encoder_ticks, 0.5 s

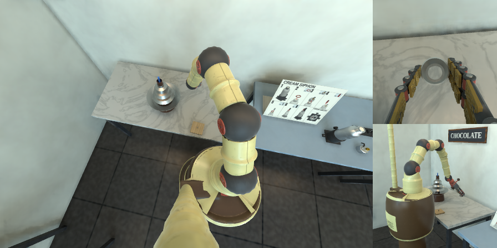R joints -14 41 39 76 -124 23 -31, 773 100 125, 63 -17 -76, -26 -97 0, 54. Torso joints 322. Camera 36 193 1067, 36 -1 -93, -1 -100 0
1884,2515,2493,2909,642,2305,1694,54,322

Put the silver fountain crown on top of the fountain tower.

1815,2390,2434,3052,750,2286,1583,45,322
